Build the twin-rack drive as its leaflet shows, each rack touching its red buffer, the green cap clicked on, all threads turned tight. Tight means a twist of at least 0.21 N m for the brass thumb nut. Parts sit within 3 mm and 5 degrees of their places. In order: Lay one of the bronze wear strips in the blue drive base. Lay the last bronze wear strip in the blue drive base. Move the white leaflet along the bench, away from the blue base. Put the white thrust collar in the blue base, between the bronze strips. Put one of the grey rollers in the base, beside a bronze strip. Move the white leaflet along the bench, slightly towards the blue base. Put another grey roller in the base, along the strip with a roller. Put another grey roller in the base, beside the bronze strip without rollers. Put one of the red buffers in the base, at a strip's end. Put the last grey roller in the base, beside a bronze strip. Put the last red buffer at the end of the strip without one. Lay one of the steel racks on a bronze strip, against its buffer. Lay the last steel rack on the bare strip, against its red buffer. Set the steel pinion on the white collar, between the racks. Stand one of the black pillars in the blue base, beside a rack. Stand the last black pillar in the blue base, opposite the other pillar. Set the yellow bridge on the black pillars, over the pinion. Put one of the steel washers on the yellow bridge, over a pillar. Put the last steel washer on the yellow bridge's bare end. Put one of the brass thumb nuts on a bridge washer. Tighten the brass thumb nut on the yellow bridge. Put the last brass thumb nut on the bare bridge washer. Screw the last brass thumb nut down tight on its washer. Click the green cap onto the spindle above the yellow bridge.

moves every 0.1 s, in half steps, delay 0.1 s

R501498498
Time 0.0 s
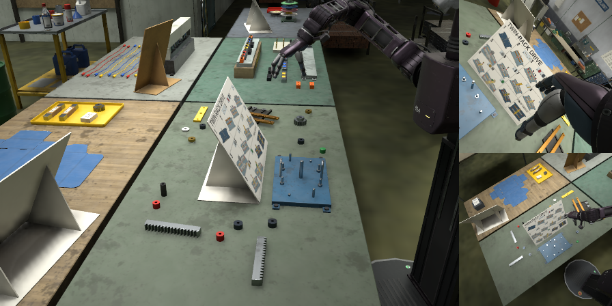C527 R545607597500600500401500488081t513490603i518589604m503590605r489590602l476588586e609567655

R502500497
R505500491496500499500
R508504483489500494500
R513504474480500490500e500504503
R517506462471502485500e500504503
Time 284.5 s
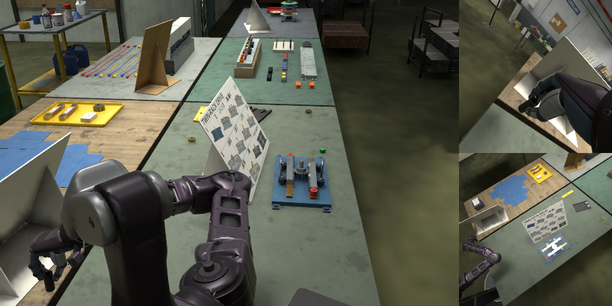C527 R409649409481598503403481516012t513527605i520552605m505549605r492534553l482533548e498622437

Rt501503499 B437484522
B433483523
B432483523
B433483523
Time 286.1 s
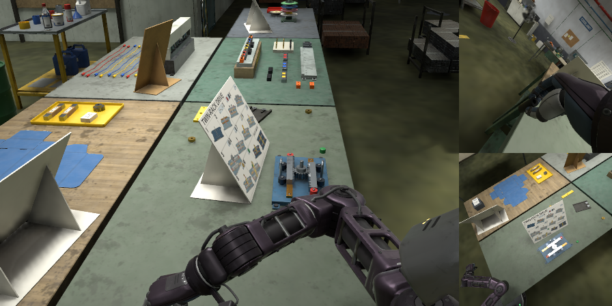C527 R468650378482598500402482498012t513526604i520552605m505549605r492534553l482533548e552622422

B451478519
B448477521
B452478519
B460481517
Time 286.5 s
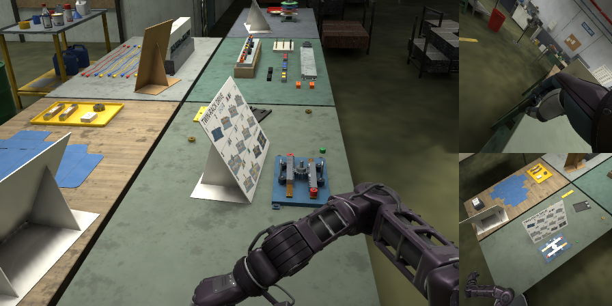C527 R487649375480598499402480493012t513526604i520552605m505549605r492534553l482533548e564622423

B472487511
B486494506
B492494504
B488485507
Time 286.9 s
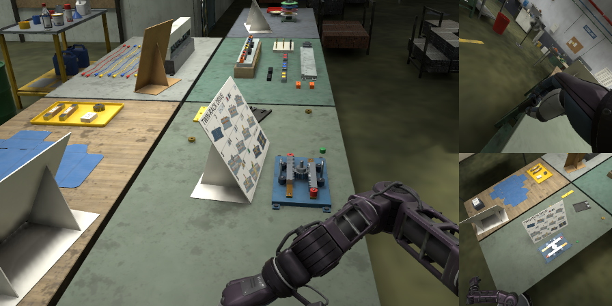C527 R496649374480598498402480490012t513526604i520552605m505549605r492534553l482533548e573622424

B477472512
B468462516
B463457518
B463458518
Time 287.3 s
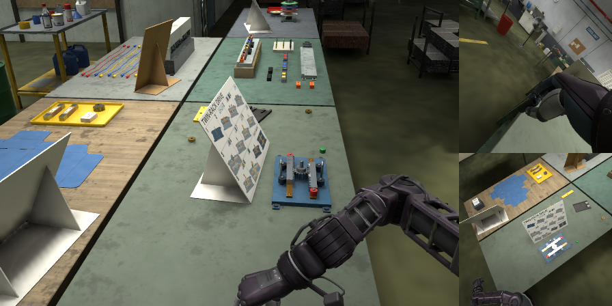C527 R508649381481598497403480486012t513526604i520552605m505549605r492534553l482533548e584622435

B467462517
B475470513
B484481508
B493491504
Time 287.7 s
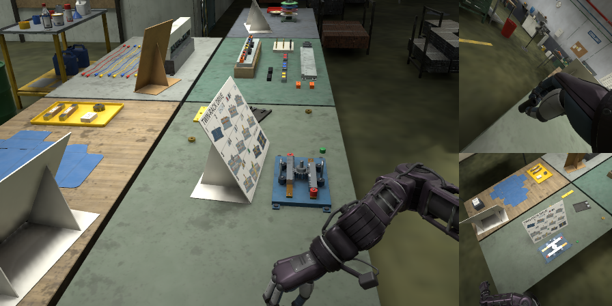C527 R520649387481598497404480482012t513526604i520552605m505549605r492534553l482533548e593622444

B497489505
B495478509
B490464513
B487453516
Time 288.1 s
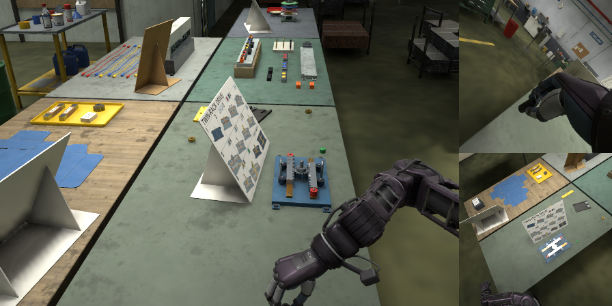C527 R520649391481598497404481480012t513526604i520552605m505549605r492534553l482533548e594622451

B486448519
B486448519
B488454517
B490463514
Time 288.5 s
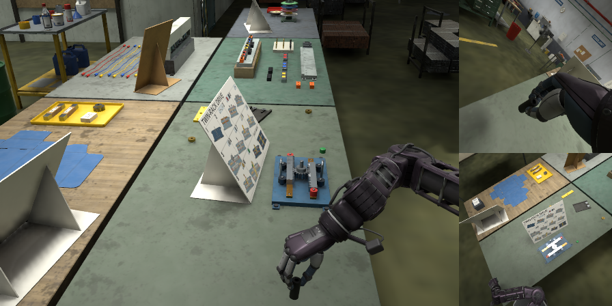C527 R527649407481598495405481475012t513526604i520552605m505549605r492534553l482533548e596622469

B494476510
B497489504
B499495502
B498492503
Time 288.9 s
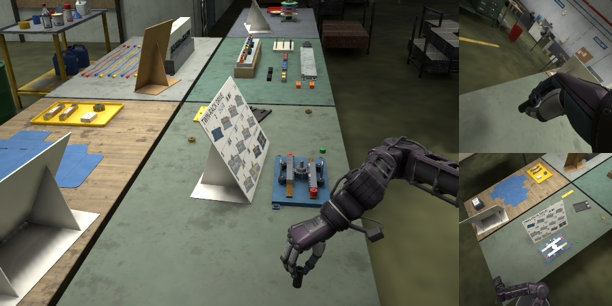C527 R528649411481598495406481473012t513526604i520552605m505549605r492534553l482533548e596622475

B496484506
B495477509
B494470511
B492464514
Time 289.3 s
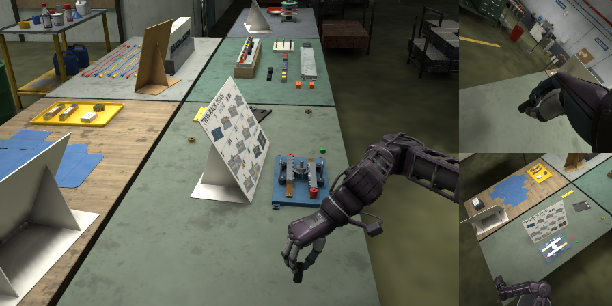C527 R530649417482598494406481471012t513526604i520552605m505549605r492534553l482533548e597622483

B491459516
B490454518
B489448520
B488445521
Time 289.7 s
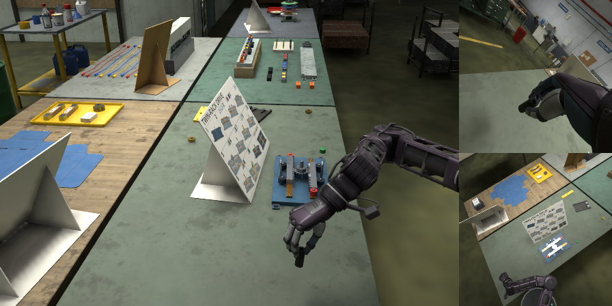C527 R532649430482598494408481466012t513526604i520552605m505549605r492534553l482533548e596622499

B488442522
B488439524
B487436525
B486435525
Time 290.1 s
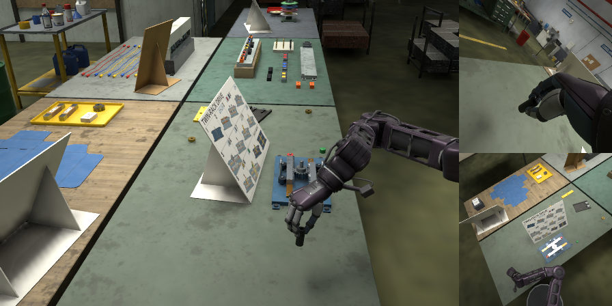C527 R535649448482598492411481460012t513526604i520552605m505549605r492534553l482533548e593622521

B486435525
B487434525
B487435525
B487437524
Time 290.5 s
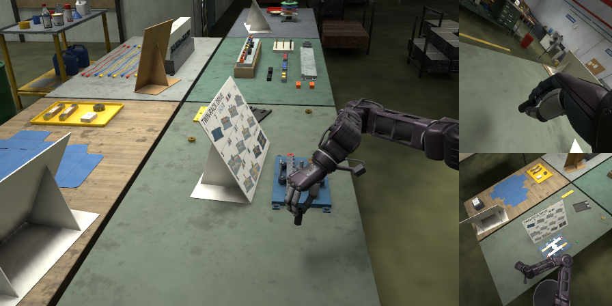C527 R536649464483598491413481454012t513526604i520552605m505549605r492534553l482533548e590622538

B487440523
B488442522
B489447521
B490451519
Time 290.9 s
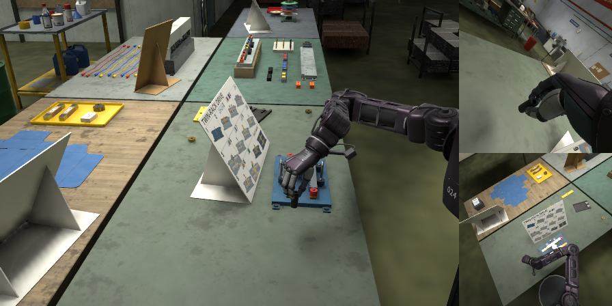C527 R536649484484598490417481448012t513526604i520552605m505549605r492534553l482533548e583622564

B491455517
B492461515
R501500498 B493467513
B494474510
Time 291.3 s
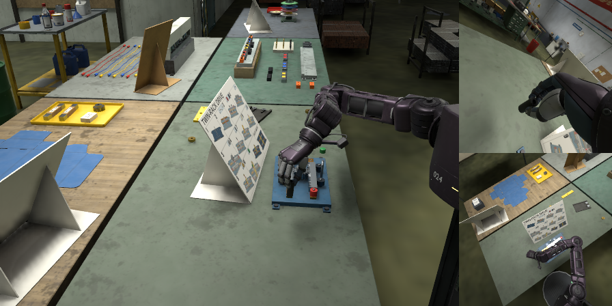C527 R535649496484598489420481444012t513526604i520552605m505549605r492534553l482533548e578622578

B495480508
B497486506
B498493503
B498496501
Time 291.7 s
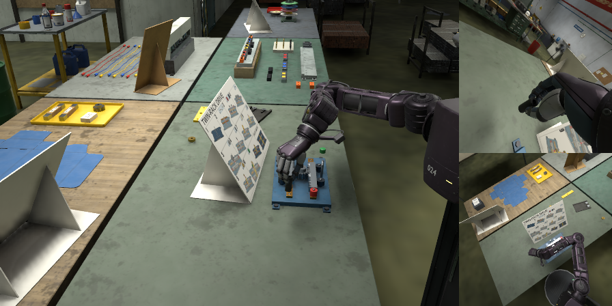C527 R535649500484598489421481442012t513526604i520552605m505549605r492534553l482533548e577622583

B495493503
B491486506
B487479509
B483472511
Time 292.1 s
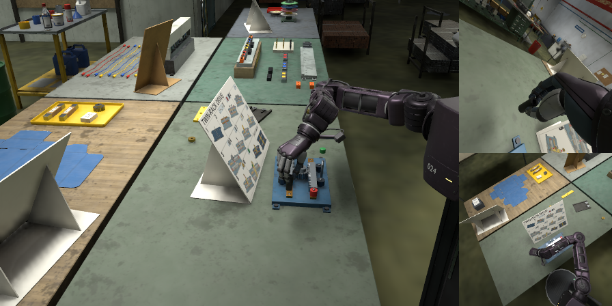C527 R536649502485598489421481441012t513526604i520552605m505549605r492534553l482533548e577622585

B478465514
B475459517
B472454519
B469449521
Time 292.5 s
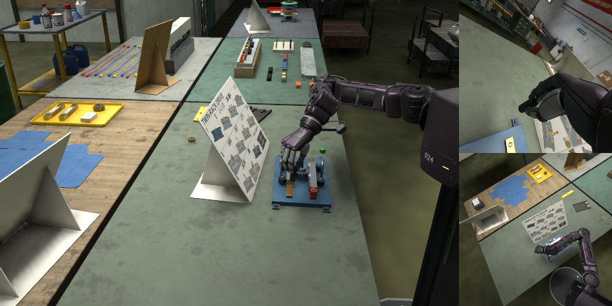C527 R541649517485598488424481438012t513526604i520552605m505549605r492534553l482533548e578622603

B467445522
B466443524
B464440525
B462438526
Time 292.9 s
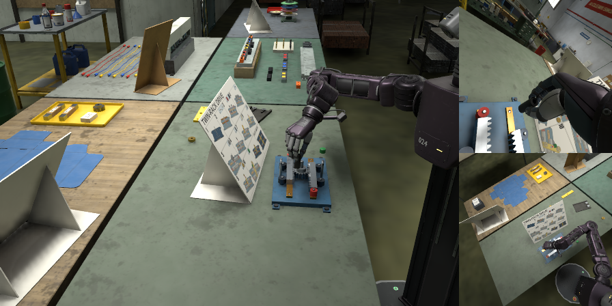C527 R547649536486598487429481432012t513526604i520552605m505549605r492534553l482533548e578622624

B462437525
B463437525
B464439525
B464440525
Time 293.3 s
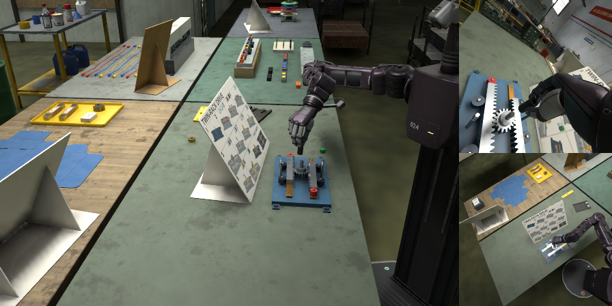C527 R551649558487598486434481427012t513526604i520552605m505549605r492534553l482533548e575622647

B465443524
B467446522
B470451520
B473455518
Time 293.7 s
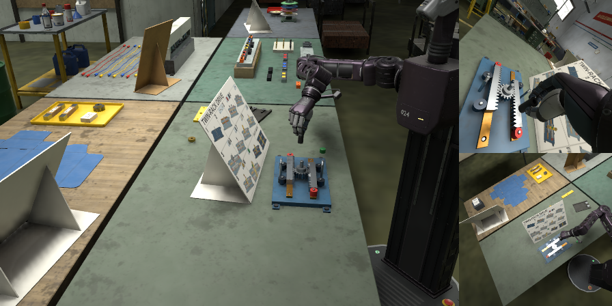C527 R554649574488598485439481424012t513526604i520552605m505549605r492534553l482533548e573622663

B476461516
B479466514
B484473511
B488480509
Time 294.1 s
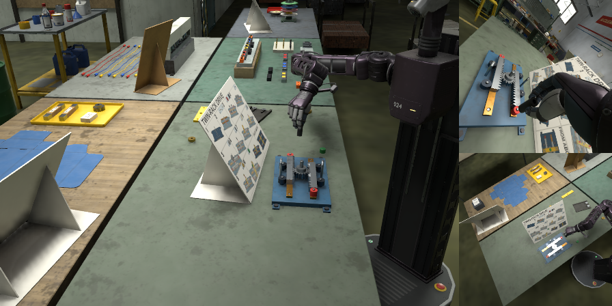C527 R555649589488598484442481421012t513526604i520552605m505549605r492534553l482533548e569622680

B492487506
B496494502
hold
hold
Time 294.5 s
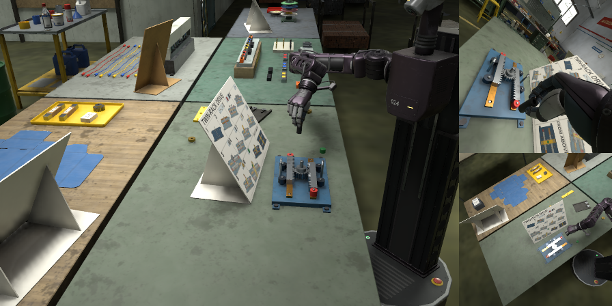C527 R555649592489598484443481420012t513526604i520552605m505549605r492534553l482533548e568622683

hold
hold
hold
hold
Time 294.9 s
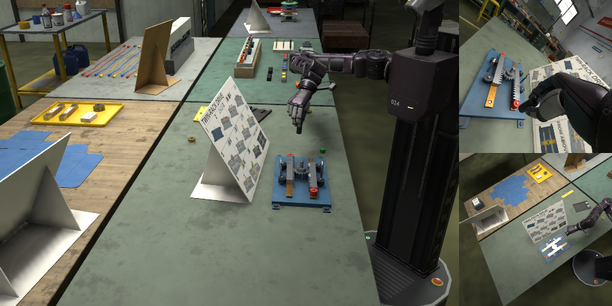C527 R555649591489598484443481420012t513526604i520552605m505549605r492534553l482533548e569622684

hold
R497500488500498500500
R490500477500496500500
R478500454500492500500
R466500433500490500500
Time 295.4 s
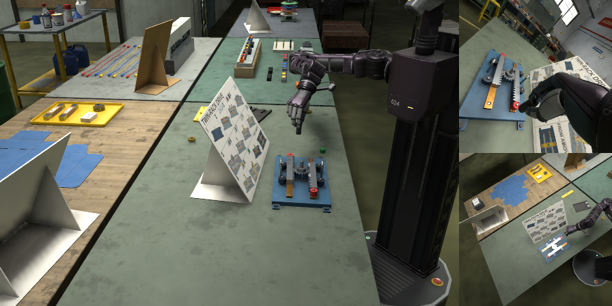C527 R554649589489598484444481419012t513526604i520552605m505549605r492534553l482533548e567623680

R455500411500486500500
R448500398500484500500
R446500394499482502500
R448500398499484502500
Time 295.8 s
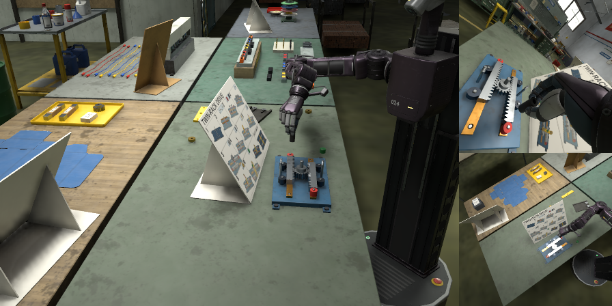C527 R544650571492598484453482414012t513526604i520552605m505549605r492534553l482533548e561624662

R457502415499486502500
R470502438499490502500e496498441
R483510464e499500466
R494514482e500500487
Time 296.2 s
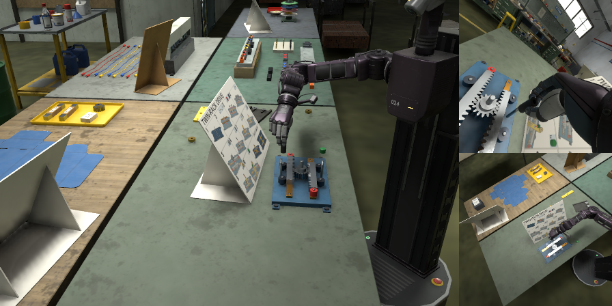C527 R536650555493598483461482410012t513526604i520552605m505549605r492534553l482533548e560624648

R499512494e501508498
Re500504500
hold
hold
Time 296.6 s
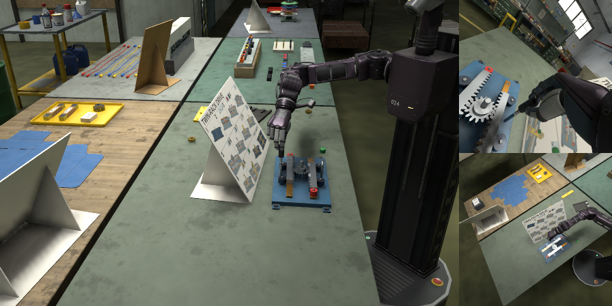C527 R535653554493598482461481410012t513526604i520552605m505549605r492534553l482533548e560625648

hold
R503500500506500499500
R504504498510498497500
R502504497512498497500
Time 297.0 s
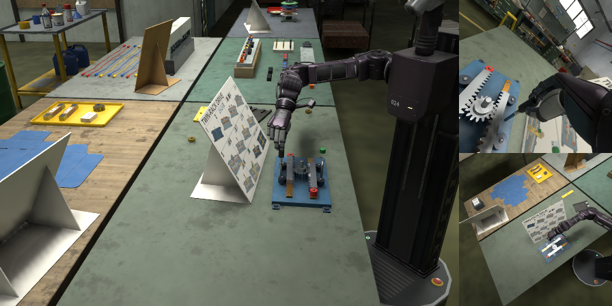C527 R536653554494599486461484409012t513526604i520552605m505549605r492534553l482533548e560625647

R501504498510500497500
R501504498507500498500
R503508500
R503508500502500501500
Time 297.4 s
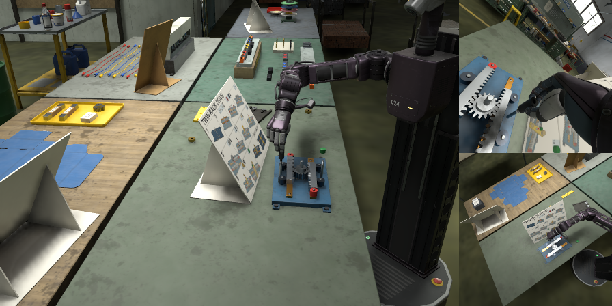C527 R535654554495599491461490408012t513526604i520552605m505549605r492534553l482533548e560624644

R503508500
hold
hold
hold
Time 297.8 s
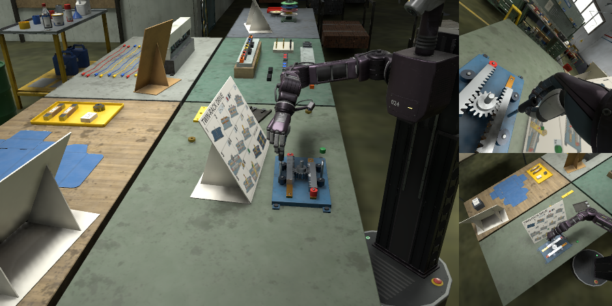C527 R535656554495599491461489408012t513526604i520552605m505549605r492534553l482533548e560624644

R503508500
R503518500
R503528500t500504499i500498500
R503532500
R503536500
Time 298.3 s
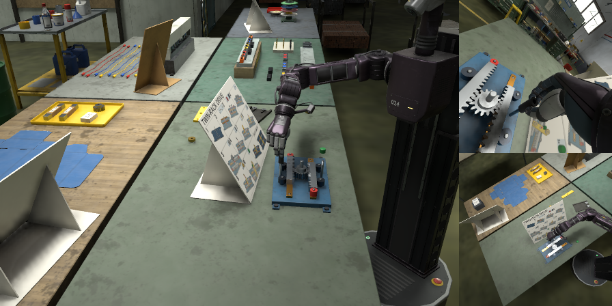C527 R535660554495599491461489408012t513527604i520552606m505549605r492534553l482533548e560627645

R503536500
R503536500t501502500
R503534500
R503530500t500501500i500499500
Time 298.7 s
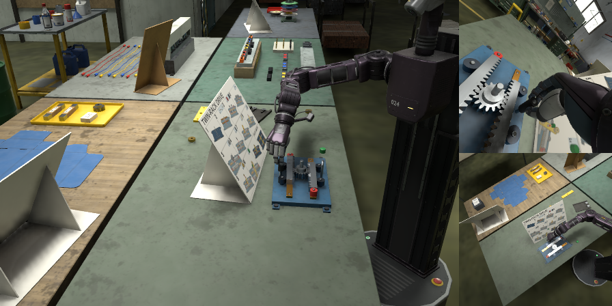C527 R535667554495599491461490408012t513526605i520552606m505550605r492534553l482533548e561631645

R503524500t500499500i500501500m500501500
R502514501t500497500i500504500m500504500
Rt500495500i500506500m500506500
Rt500493499i500508499m500510500r500500501l500500501
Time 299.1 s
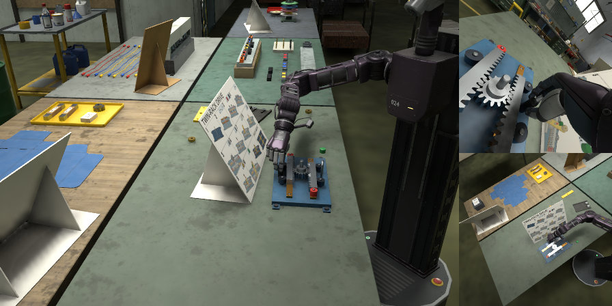C527 R535671554495599491461490408017t512524605i520555606m505552605r492534553l482533548e561633645

Rr500500502
Rt500497500i500503500l501500501
Rl501500501
Ri500499500
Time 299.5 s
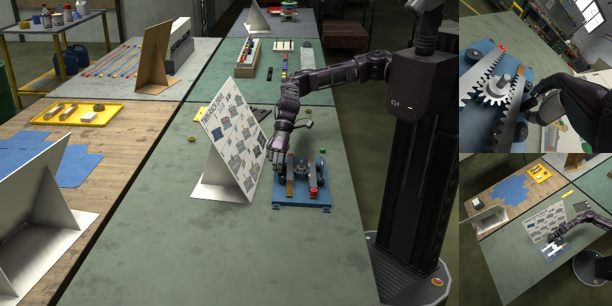C527 R535671554495599491461489408030t512518605i520561606m505561605r492534555l482533549e561633645

R501492498l500500501
R502478497r500499501
R503456502
R507434511500502500500
R512430530500506500500t500499500i500501500m500501500e494462531
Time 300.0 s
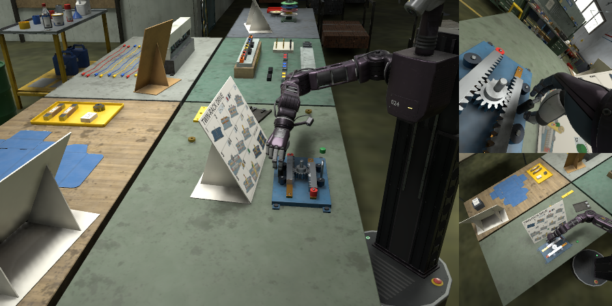C527 R535667554495599491461489408030t512518605i520560605m505561605r492534556l482533550e561631645

R521448555501512498500
R526470584501518496500
R533486610501524496500
R536496625501528496500
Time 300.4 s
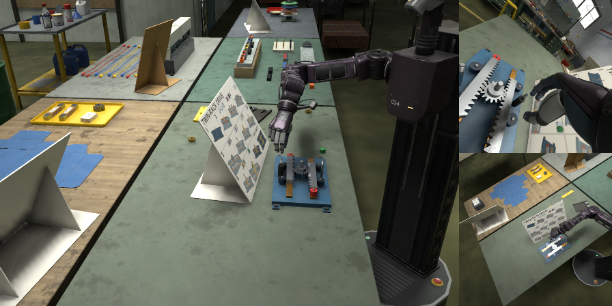C527 R539657567495599491452490413032t512517605i520561605m505562605r492533556l482533550e561625661

R537498631501530496500
R530500633501532493500
R523500635501536493500
R512500637501540493500
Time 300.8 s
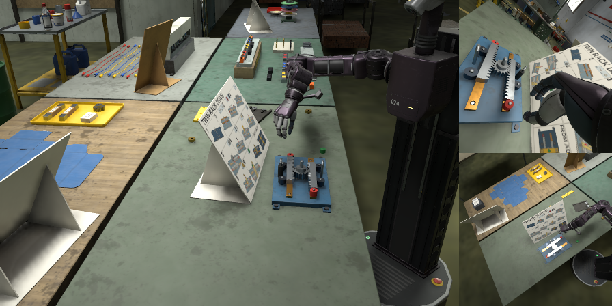C527 R545656593496600492435491425032t512517605i520561605m505562605r492533556l482533550e569623684

R503500638501544493500
R486500634499548492500
R465502628499552492500
R438500614498556493500
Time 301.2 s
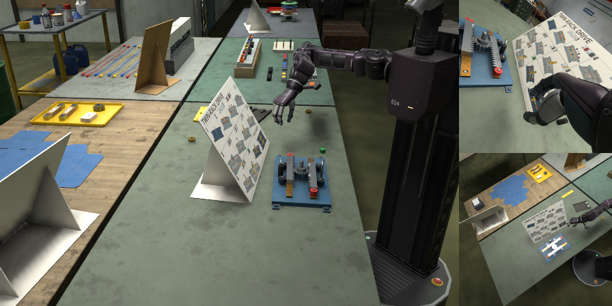C527 R544656620498600491415494448032t512517605i520561605m505562605r492533556l482533550e583617703

R413500594498560493500
R389500570495560493500
R375502542495556493500
R376502519495548496500
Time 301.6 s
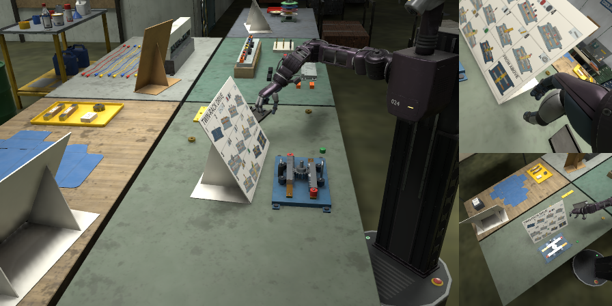C527 R526656638500599488401498486032t512517605i520561605m505562605r492533556l482533550e583617703

R388502503498540499500e444518438
R416514497498530499500e458510449
R444534497500520500500e473510463
R470546496500510503500e486516479
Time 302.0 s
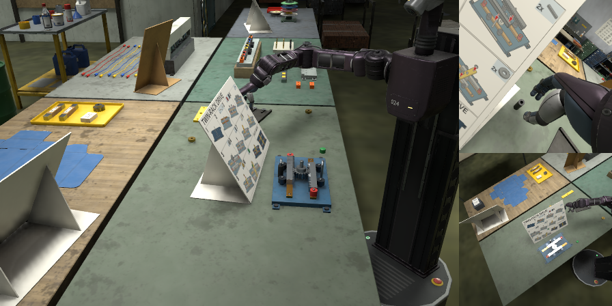C527 R505658639499599486401501511032t512517605i520561605m505562605r492533556l482533550e574620693

R487544497500504503500
R498530499
R502514497
hold
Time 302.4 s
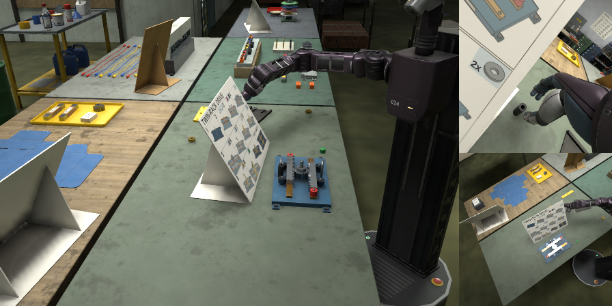C527 R502666639498599486401500514032t512517605i520561605m505562605r492533556l482533550e574622692

hold
hold
R501508498
R501520496
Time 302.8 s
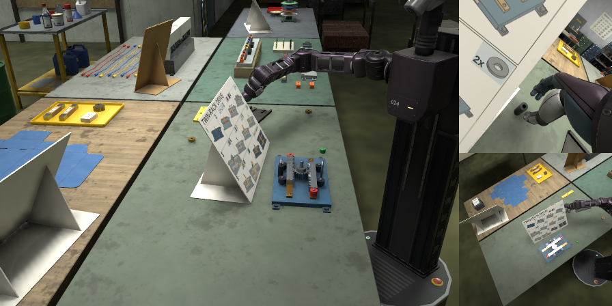C527 R502667639498599486401500514032t512517605i520561605m505562605r492533556l482533550e574623692

R502530494
R501534493t500506500i500494500m500494500
R501532496i500490500m500489500
R501526496t500505500i500495500m500495500
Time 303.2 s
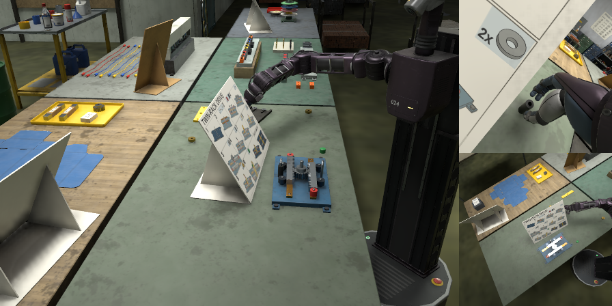C527 R502673638498599486401500514022t512521605i520556605m505556605r492533556l482533550e573625690

R502514497t500505500i500495500m500495500
Rt500504500
Rt500501500i499499500m500499500
Rt501506498i499496499m500496499r500500499l500500499
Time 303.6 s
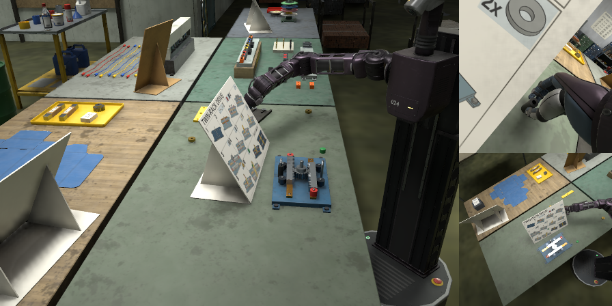C527 R502675638498599486401500514014t512525605i520552605m505552605r492533556l482533550e573625690

Rt501511497i499494498m500494498r500500497l500500498
Rt501511497l501500498
Ri499494498r500500497l501500498
Rt501508498i499495499l501501498
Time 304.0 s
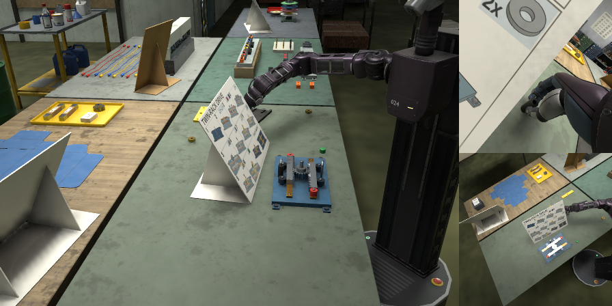C527 R502675638498599486401500514011t512527604i520551605m506550605r492533553l483533548e573625690

Rt501507498i499496499m499496499r500500498
R503492500t501505498i499497499m499497499r500500498l500500498
R503480500t501504499m500498499l500500498
R501454498t500503499i500498499m500499499r500501499
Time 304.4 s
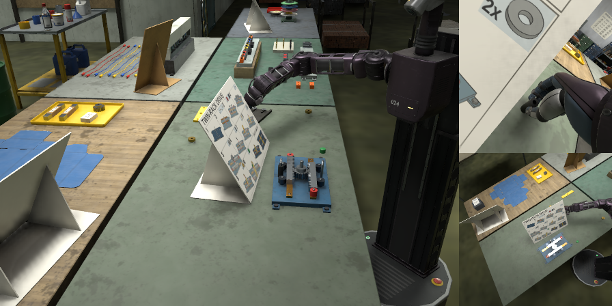C527 R502674638498599486401500514011t513526604i520551605m505550605r492533550l482533545e573625690

R501424498t500504499l500501500
R507406501500498500500t500506498i500497499m500498499
R517402501500492500500t501507498i499496499m500497499r499501499
R536420500501482498500t501508498m500496499l500500499
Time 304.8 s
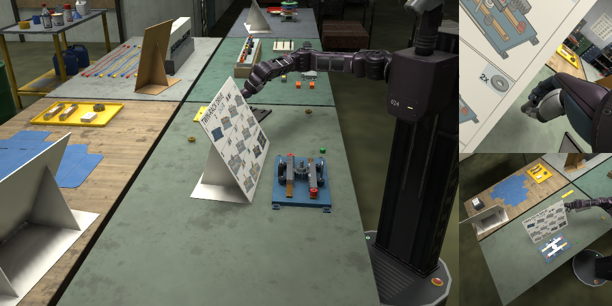C527 R503660638498599486401500513011t512527604i520551605m505551605r492534550l482534545e573622691

R558444500500470500500t501509498i499495499r500501498l500500498
R581470498500458500500m500496498
R602488486500446500500t501507498r500501498l500501499
R614498468501436498500t501505499i499496499m500497499
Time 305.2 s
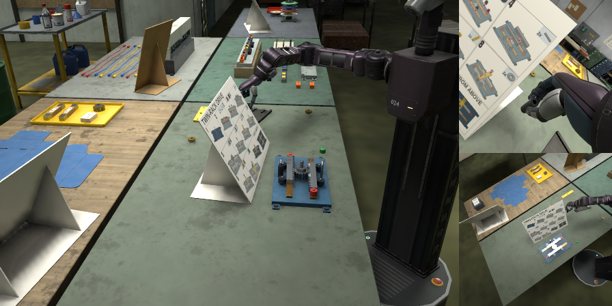C527 R517650637501599486401499486011t512527604i520550605m505550605r492536548l482535543e580617701

R617500445501432498500t501504499i499497499m500498499r499500500
R606500423498434499500t501503499i499498499r500500502l501499501
R596502405498438499500t501503499m500499499r500499503l501499502
R585502392500442497500t500502500i500499500l501499503
